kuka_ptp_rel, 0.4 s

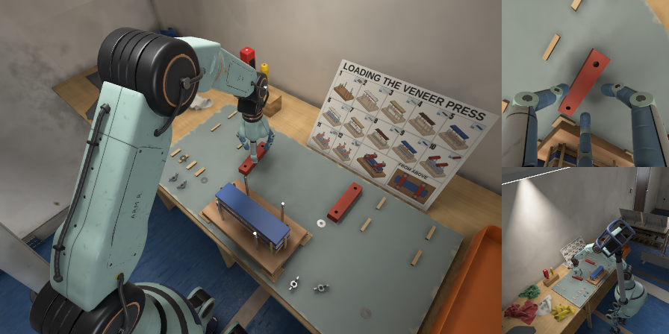R joints -13 34 91 -3 47 100, 515 125 75, 0 -1 -100, 10 -100 1, 55, tips 0 -36 147, 31 18 146, -31 18 147. Torso joints 262. Base. Camera 91 -270 741, 43 43 -79, 64 -76 -7

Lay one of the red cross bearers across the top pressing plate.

PTP_REL {A1 -0.18, A2 3.40, A3 0.39, A4 -0.27, A5 -3.77, A6 1.05}
GRIP(55.7)
